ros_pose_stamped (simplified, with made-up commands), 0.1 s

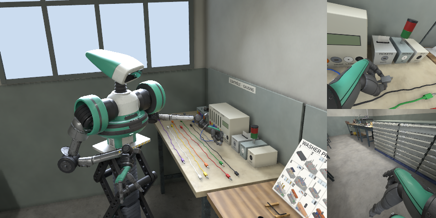R 277 -196 91, 60 0 -80, -1 -100 -1, 72, tips 15 -12 123, 15 106 124, 6 43 74, -10 40 66, -22 39 60. L 237 608 56, 58 -41 -70, -48 -87 10, 4, tips 15 -33 124, 16 -60 125, 7 -44 63, -10 -42 56, -22 -41 52. Base. Camera 1170 -859 850, -67 68 -30, 72 69 -5
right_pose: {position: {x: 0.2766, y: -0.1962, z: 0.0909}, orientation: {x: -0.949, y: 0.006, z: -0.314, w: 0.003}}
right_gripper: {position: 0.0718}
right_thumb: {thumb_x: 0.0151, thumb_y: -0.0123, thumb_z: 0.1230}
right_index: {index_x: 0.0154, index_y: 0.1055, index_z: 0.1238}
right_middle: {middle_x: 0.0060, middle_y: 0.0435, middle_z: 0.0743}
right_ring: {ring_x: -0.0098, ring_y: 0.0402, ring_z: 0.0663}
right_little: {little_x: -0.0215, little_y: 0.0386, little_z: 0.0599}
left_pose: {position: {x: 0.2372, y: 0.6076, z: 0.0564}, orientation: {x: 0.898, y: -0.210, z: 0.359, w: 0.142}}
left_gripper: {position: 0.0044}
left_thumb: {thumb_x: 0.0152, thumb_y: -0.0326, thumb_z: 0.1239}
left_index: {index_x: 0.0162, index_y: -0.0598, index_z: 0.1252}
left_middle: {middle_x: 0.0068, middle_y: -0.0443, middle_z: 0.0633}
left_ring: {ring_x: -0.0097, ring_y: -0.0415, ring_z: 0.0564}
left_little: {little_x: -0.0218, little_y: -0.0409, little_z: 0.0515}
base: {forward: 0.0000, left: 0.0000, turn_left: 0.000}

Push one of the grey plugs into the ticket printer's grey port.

right_pose: {position: {x: 0.2768, y: -0.1961, z: 0.0909}, orientation: {x: -0.950, y: 0.005, z: -0.314, w: 0.003}}
right_gripper: {position: 0.0715}
right_thumb: {thumb_x: 0.0149, thumb_y: -0.0120, thumb_z: 0.1231}
right_index: {index_x: 0.0156, index_y: 0.1056, index_z: 0.1242}
right_middle: {middle_x: 0.0060, middle_y: 0.0435, middle_z: 0.0742}
right_ring: {ring_x: -0.0098, ring_y: 0.0402, ring_z: 0.0662}
right_little: {little_x: -0.0213, little_y: 0.0386, little_z: 0.0599}
left_pose: {position: {x: 0.2365, y: 0.6049, z: 0.0639}, orientation: {x: 0.890, y: -0.142, z: 0.394, w: 0.182}}
left_gripper: {position: 0.0000}
left_thumb: {thumb_x: 0.0172, thumb_y: -0.0503, thumb_z: 0.1175}
left_index: {index_x: 0.0188, index_y: -0.0425, index_z: 0.1184}
left_middle: {middle_x: 0.0068, middle_y: -0.0447, middle_z: 0.0631}
left_ring: {ring_x: -0.0102, ring_y: -0.0428, ring_z: 0.0556}
left_little: {little_x: -0.0214, little_y: -0.0408, little_z: 0.0514}
base: {forward: 0.0001, left: 0.0001, turn_left: 0.000}
